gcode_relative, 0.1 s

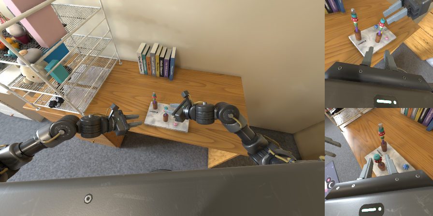R 479 -64 906, 54 60 -59, 74 -67 -1, 35. L 420 99 906, 36 -77 -53, -90 -43 0, 32. Camera 120 -3 1470, 54 -3 -84, -6 -100 0

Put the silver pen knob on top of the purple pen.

T1 G91 G1 X0.8 Y-13.4 Z-9.6 A-1.6 B4.0 C-1.5 S34.9
